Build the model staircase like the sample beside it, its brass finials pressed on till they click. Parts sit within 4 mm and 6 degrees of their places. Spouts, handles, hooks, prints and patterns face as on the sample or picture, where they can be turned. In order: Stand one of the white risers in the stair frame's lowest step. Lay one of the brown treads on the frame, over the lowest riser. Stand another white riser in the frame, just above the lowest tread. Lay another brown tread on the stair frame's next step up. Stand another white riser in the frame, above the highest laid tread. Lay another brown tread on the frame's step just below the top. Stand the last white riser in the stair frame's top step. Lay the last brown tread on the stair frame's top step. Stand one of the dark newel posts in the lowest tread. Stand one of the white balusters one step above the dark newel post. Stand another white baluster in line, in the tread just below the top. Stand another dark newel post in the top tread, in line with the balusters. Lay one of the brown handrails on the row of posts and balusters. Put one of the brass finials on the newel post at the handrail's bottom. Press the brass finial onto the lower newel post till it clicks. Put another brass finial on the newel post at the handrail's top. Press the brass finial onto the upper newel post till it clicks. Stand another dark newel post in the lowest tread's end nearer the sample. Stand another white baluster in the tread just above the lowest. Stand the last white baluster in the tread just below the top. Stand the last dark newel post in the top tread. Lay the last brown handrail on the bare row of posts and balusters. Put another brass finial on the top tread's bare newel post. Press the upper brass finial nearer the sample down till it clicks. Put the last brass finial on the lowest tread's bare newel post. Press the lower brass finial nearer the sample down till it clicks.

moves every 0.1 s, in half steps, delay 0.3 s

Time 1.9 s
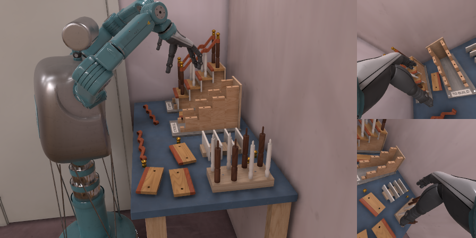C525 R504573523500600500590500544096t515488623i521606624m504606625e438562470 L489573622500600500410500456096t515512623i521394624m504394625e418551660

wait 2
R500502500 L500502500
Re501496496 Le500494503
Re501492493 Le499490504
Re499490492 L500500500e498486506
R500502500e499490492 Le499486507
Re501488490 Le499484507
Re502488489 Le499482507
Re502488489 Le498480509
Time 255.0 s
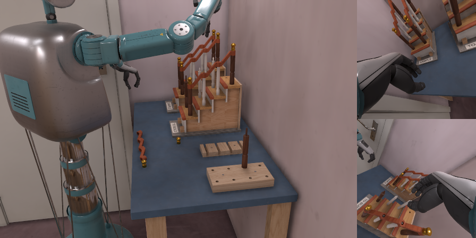C525 R531557607497600507488493599026t515527624i524567626m507567626e503548532 L435632654505600503421506440025t515473624i524434625m506433625e347617638

hold
B500499496
B500497488
B499496480
B499494473
B499492465
B498491457
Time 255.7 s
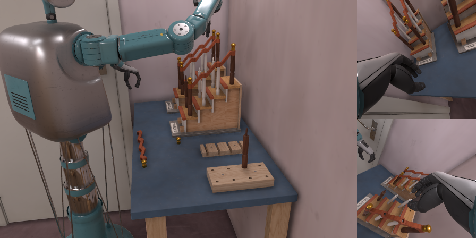C525 R532557605497600506490493599026t515527624i524567626m507567626e504548530 L437632653505600503420506441025t515473624i524434625m506433625e349617638

B498490451
B498489445
B498487439
B497486434
B497485429
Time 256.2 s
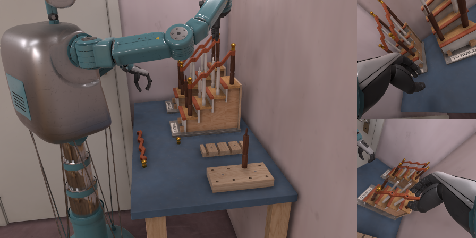C525 R541557578498600507504493600026t515527624i524567626m507567626e502548509 L453632640506600502412506453025t515473624i524434625m506433625e364617637

B497485425
B497484423
B496483421
B496483419
B496483418
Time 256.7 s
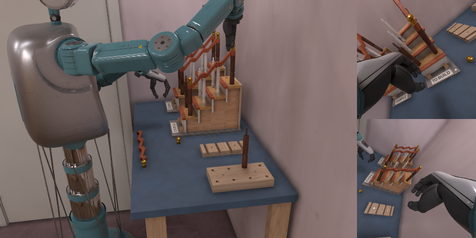C525 R547557529500600507530493595026t515527624i524567626m507567626e491548472 L478632611506600501403506477025t515473624i524434625m506433625e391617631

B497483418
B497483419
B497484421
B496484424
B497485428
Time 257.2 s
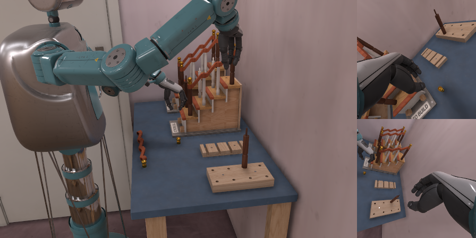C525 R536557470502600507558493581026t515527624i524567626m507567626e465548433 L496632569506600499401506508025t515473624i524434625m506433625e419617615

B497486432
B497487436
B498487441
B498489447
B498490454
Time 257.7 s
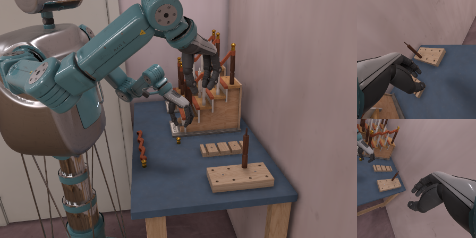C525 R511557421504600506578493562026t515527624i524567626m507567626e432548405 L500632527505600497407506536025t515473624i524434625m506433625e440617593

B499492461
B499494469
B499495476
B500496484
B500498492
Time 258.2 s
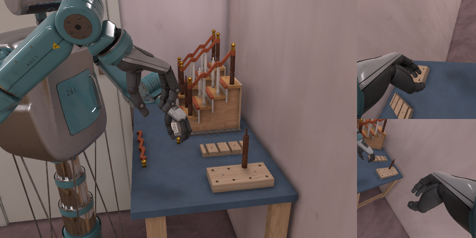C525 R486557392505600506589493545026t515527624i524567626m507567626e406548393 L497632499505600496416506553025t515473624i524434625m506433625e451617576

hold
hold
hold
hold
L501500498t500501500i500499500m500499500
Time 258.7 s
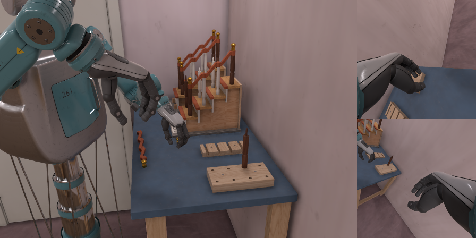C525 R479557385505600505591493541026t515527624i524567626m507567626e399548390 L495632492504600496419506558025t515473624i524434625m506433625e453617570

L509498502t500503500i500496500m500496500
L519496506
L538492509
L556488511501498498500
L576480513501494498500t500501500
